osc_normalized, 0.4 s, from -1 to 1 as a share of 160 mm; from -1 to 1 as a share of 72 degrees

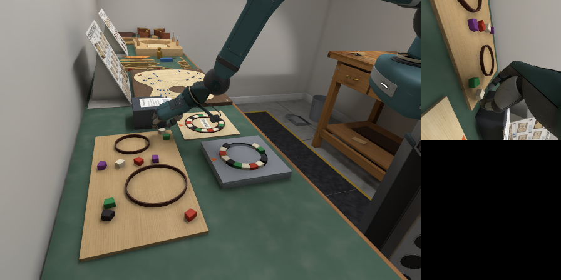R 724 114 42, 47 -36 -80, 67 73 7, 16, tips 15 25 124, 15 69 125, 6 43 73. Base. Camera 376 767 429, 23 -83 -51, -95 -31 6

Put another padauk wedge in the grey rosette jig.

[-0.014, 0.001, 0.048, 0.358, 0.173, -0.362, 0.66, 0.000, 0.000, 0.000, 0.000, 0.000, 0.000, 0.000, 0.000, 0.000, 0.000, 0.000, 0.000]
